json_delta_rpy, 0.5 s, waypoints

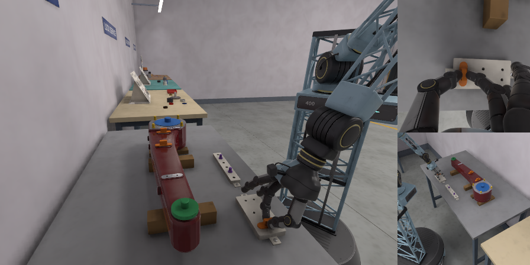R 696 2 43, 26 -29 -92, -61 -79 8, 5, tips 0 -15 175, 30 108 169, 0 14 177, -30 108 170. Camera 1149 125 441, -72 -60 -34, -64 76 1

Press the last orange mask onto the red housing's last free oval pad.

{"arm": {"position": {"x": 2.7, "y": -6.3, "z": 24.2}, "grip": 0.00, "thumb": {"thumb_x": 0.0, "thumb_y": 22.0, "thumb_z": -11.0}, "index": {"index_x": 0.0, "index_y": -12.4, "index_z": 6.9}, "middle": {"middle_x": 0.0, "middle_y": -30.6, "middle_z": -16.8}, "ring": {"ring_x": 0.0, "ring_y": -9.9, "ring_z": 5.3}}}
